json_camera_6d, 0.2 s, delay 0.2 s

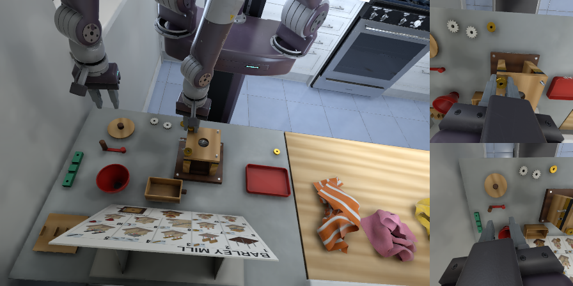R -308 -116 622, -15 54 83, 98 -2 19, 34. L -77 -54 717, -15 55 82, 97 23 2, 23. Base. Camera 716, 15 -55 -83
{"right": {"position": [-0.308, -0.116, 0.622], "rotation": [-0.121, -0.842, 0.526, 0.981, -0.020, 0.193], "gripper": 0.034}, "left": {"position": [-0.077, -0.054, 0.717], "rotation": [0.177, -0.803, 0.570, 0.973, 0.231, 0.023], "gripper": 0.023}, "base": [0.000, 0.000, 0.000]}

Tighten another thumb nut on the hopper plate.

{"right": {"position": [-0.307, -0.117, 0.622], "rotation": [-0.121, -0.841, 0.527, 0.981, -0.020, 0.194], "gripper": 0.034}, "left": {"position": [-0.077, -0.056, 0.719], "rotation": [0.612, -0.606, 0.508, 0.778, 0.578, -0.249], "gripper": 0.000}, "base": [0.000, 0.000, 0.000]}
